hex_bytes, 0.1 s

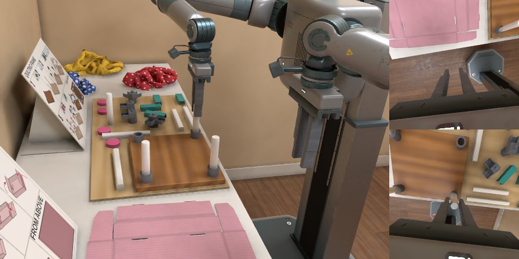R 27 515 1166, -1 100 0, -19 0 98, 31. L 247 419 723, 0 100 0, -20 0 98, 31. Base. Camera 640, 2 45 89, 100 -4 0

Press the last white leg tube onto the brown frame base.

800800800800800800C23800800800800800800C25800800800
